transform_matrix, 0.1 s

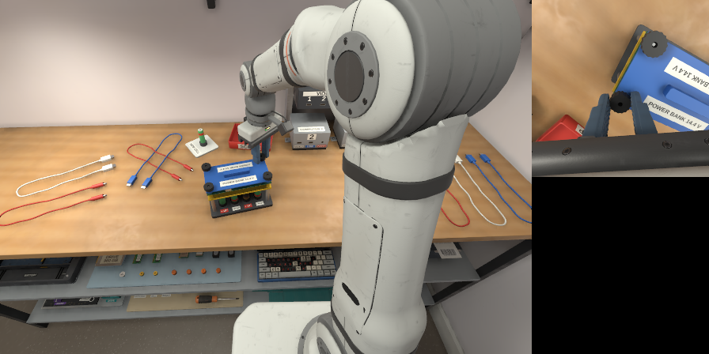R 500 156 117, 0 0 -100, -71 70 0, 24. Base. Camera 3 149 582, 67 -1 -74, -1 -100 0
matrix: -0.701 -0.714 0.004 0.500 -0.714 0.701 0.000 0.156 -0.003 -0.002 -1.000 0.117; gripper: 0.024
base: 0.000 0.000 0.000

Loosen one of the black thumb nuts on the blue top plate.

matrix: -0.704 -0.710 0.003 0.500 -0.710 0.704 0.000 0.156 -0.002 -0.003 -1.000 0.119; gripper: 0.018
